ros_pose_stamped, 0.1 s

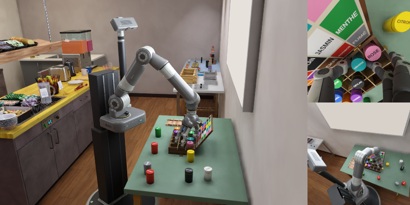R 527 188 75, -1 -2 -100, -24 -97 2, 38, tips 0 -32 176, 30 95 177, 0 29 178, -30 97 176. Base. Camera 1391 -1097 864, -64 70 -33, 74 67 -3
pose: {position: {x: 0.5273, y: 0.1880, z: 0.0748}, orientation: {x: 0.993, y: -0.119, z: -0.002, w: 0.011}}
gripper: {position: 0.0384}
thumb: {thumb_x: 0.0000, thumb_y: -0.0323, thumb_z: 0.1759}
index: {index_x: 0.0303, index_y: 0.0946, index_z: 0.1766}
middle: {middle_x: 0.0000, middle_y: 0.0294, middle_z: 0.1784}
ring: {ring_x: -0.0303, ring_y: 0.0966, ring_z: 0.1760}
base: {forward: 0.0000, left: 0.0000, turn_left: 0.000}

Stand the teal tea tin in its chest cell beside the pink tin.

pose: {position: {x: 0.5273, y: 0.1882, z: 0.0737}, orientation: {x: 0.993, y: -0.119, z: -0.002, w: 0.011}}
gripper: {position: 0.0420}
thumb: {thumb_x: 0.0000, thumb_y: -0.0353, thumb_z: 0.1760}
index: {index_x: 0.0303, index_y: 0.0954, index_z: 0.1762}
middle: {middle_x: 0.0000, middle_y: 0.0319, middle_z: 0.1784}
ring: {ring_x: -0.0303, ring_y: 0.0962, ring_z: 0.1761}
